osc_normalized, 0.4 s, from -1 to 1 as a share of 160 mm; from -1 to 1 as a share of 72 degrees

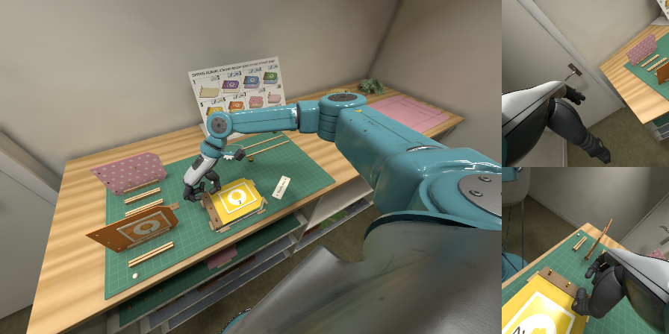R 460 -120 67, -21 1 -98, 13 99 -2, 13, tips 17 27 107, 18 67 108, 6 44 74. L 361 417 363, 0 0 -100, -100 0 0, 96, tips 15 12 123, 21 -106 124, 4 -106 125. Base. Head -37 47. Camera 140 -48 522, 54 -41 -73, -60 -80 0

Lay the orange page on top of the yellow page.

[0.000, 0.000, 0.000, 0.000, 0.000, 0.000, 0.72, 0.000, 0.000, 0.000, 0.000, 0.000, 0.000, 0.000, 0.000, 0.000, 0.000, 0.000, 0.000, 0.000, 0.000, 0.000, -1.00, 0.000, 0.000, 0.000, 0.000, 0.000, 0.000, 0.000, 0.000, 0.000, 0.000, 0.000, 0.000, 0.000, 0.000]
